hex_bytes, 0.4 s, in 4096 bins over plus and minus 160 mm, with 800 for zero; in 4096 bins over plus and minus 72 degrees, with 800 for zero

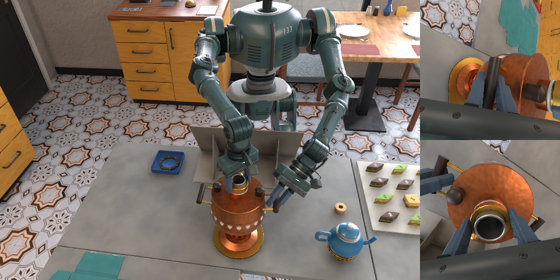R 44 747 678, 0 100 1, -82 0 -57, 59. L 151 826 657, -63 65 -43, -76 -63 15, 18. Base. Camera 1024, -4 64 76, 100 5 0

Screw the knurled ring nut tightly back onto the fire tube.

8037F8803802802DA28C1800800800800800800FFF800800800
